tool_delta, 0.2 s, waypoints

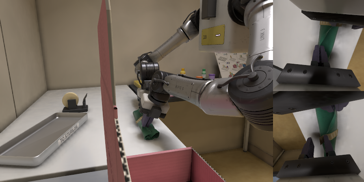R 48 266 788, 0 100 0, -98 0 -20, 31. L 25 269 690, -38 88 27, 92 34 19, 2. Base. Camera 313, -1 21 98, 100 3 0

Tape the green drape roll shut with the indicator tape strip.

R500512477500500500524 L500499500500500500498
